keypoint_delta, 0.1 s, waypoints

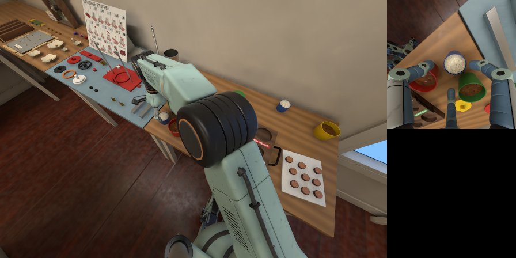R -154 521 381, 1 100 -1, 11 1 99, 77, tips 0 -46 146, 40 23 146, -41 23 146. Base. Camera 613, 0 88 48, 100 0 0

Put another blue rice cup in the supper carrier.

R496505503500499497500499506t500499500i500500500m500500500 B500501500
